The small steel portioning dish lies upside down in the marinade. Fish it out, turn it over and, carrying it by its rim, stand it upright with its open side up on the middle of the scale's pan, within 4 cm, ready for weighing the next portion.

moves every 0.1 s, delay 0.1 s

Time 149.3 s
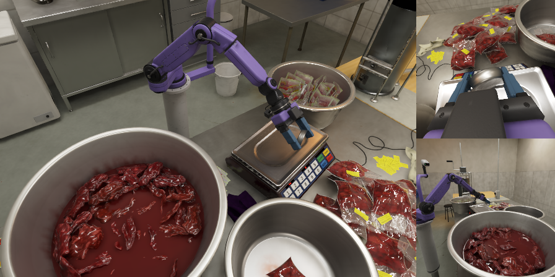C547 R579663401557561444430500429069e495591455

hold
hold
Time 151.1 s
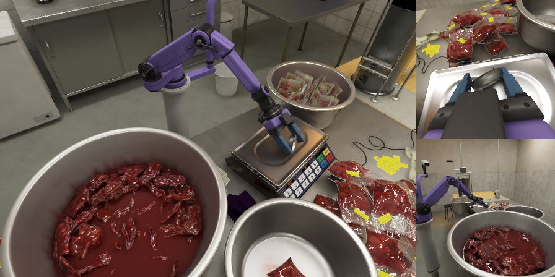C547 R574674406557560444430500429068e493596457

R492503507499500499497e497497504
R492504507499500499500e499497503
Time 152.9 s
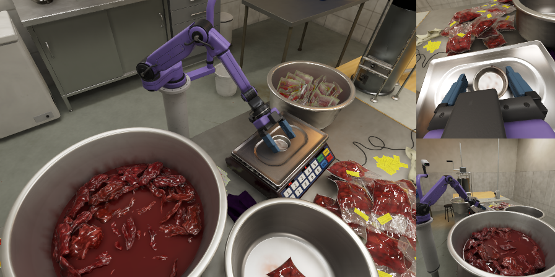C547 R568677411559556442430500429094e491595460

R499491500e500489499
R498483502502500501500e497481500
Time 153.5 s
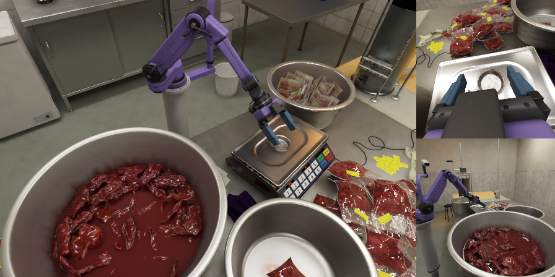C547 R565665413555563446430500429094e487580461

R492482509507500507500
R493488507506500506500
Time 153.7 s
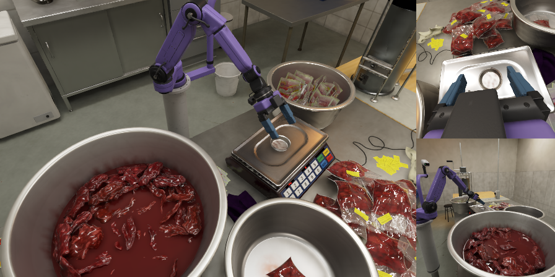C547 R563660415552569449430500429094e486575463

R496493506504500504500
R498496503
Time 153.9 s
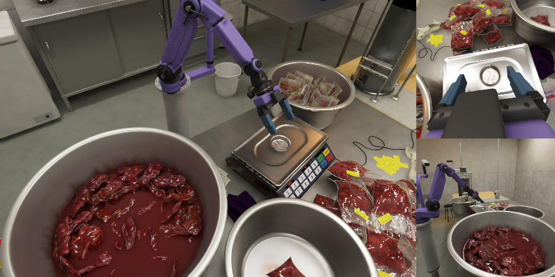C547 R562657416549573453430500428094e486573464

hold
hold
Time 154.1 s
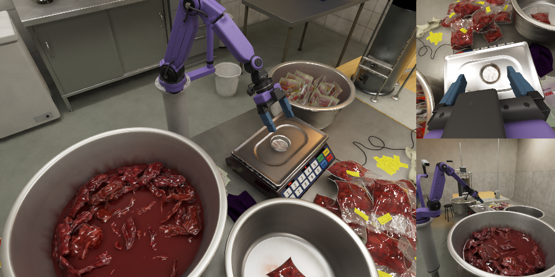C547 R562657417548574453430500428094e485572465

hold
hold
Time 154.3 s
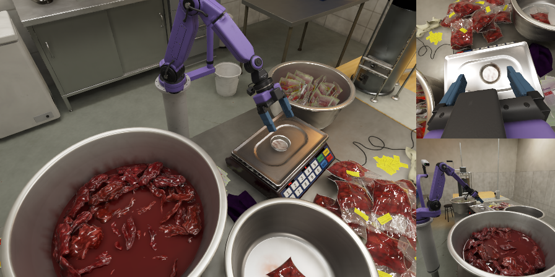C547 R561657417548574453430500429094e486573465

hold
hold
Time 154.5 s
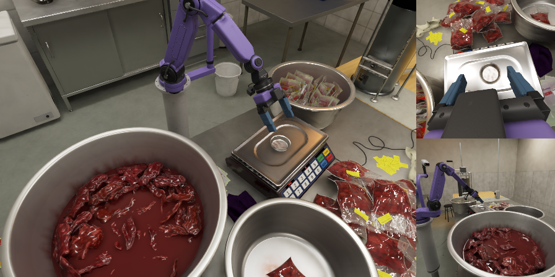C547 R561657417548574453430500429094e486573465

hold
hold
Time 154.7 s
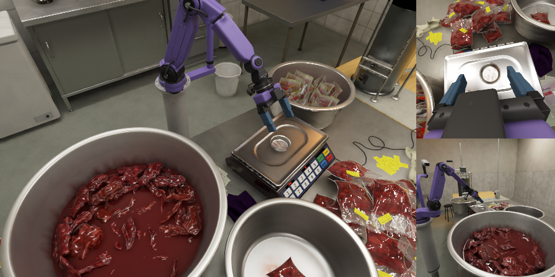C547 R561657417548574453430500429094e486573465

hold
hold
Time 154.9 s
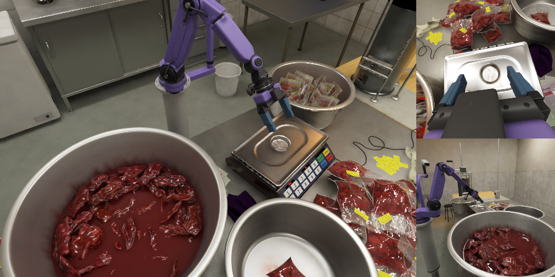C547 R561657417548574453430500429094e486573465

hold
hold
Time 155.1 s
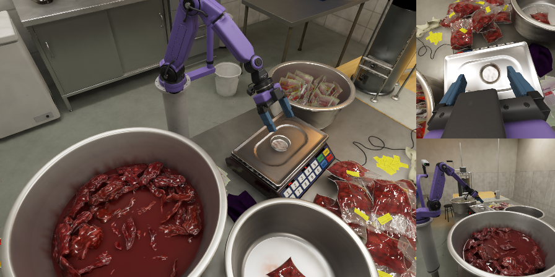C547 R561657417548574453430500429094e486573465

hold
hold
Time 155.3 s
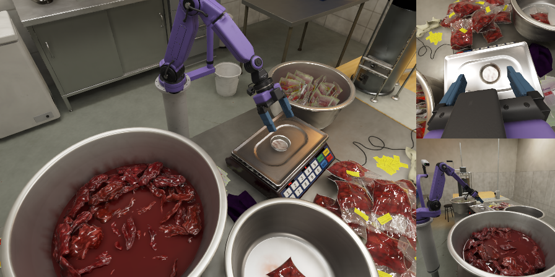C547 R561657417548574453430500429094e486573465

hold
hold
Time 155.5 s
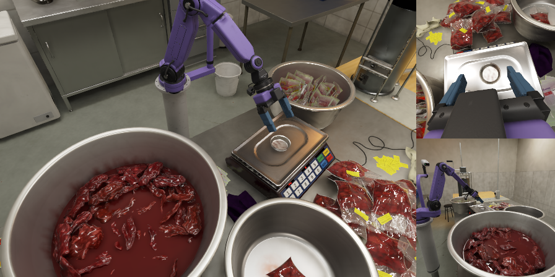C547 R561657417548574453430500429094e486573465

hold
hold
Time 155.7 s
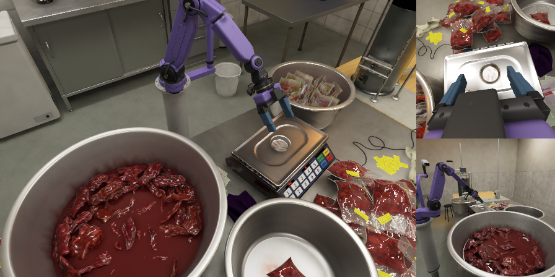C547 R561657417548574453430500429094e486573465

hold
hold
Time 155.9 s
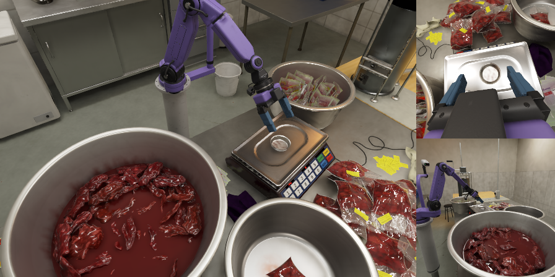C547 R561657417548574453430500429094e486573465

hold
hold
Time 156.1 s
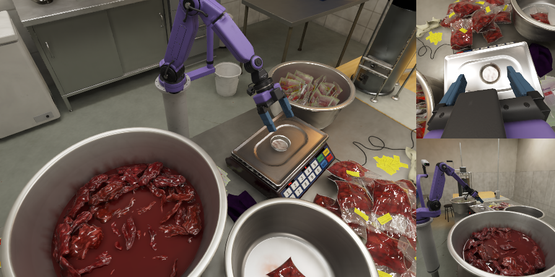C547 R561657417548574453430500429094e486573465

hold
hold
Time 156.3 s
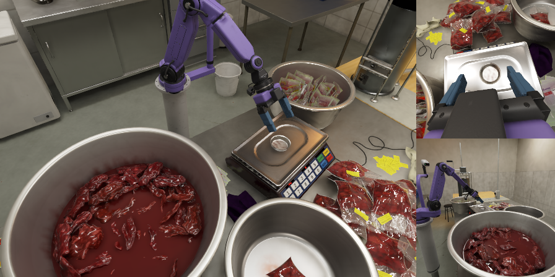C547 R561657417548574453430500429094e486573465

hold
hold
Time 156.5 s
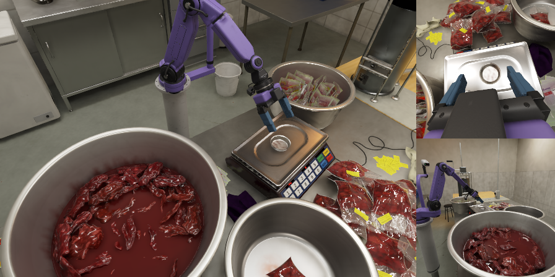C547 R561657417548574453430500429094e486573465

hold
hold
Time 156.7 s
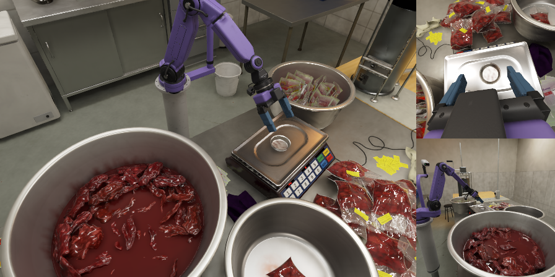C547 R561657417548574453430500429094e486573465

hold
hold
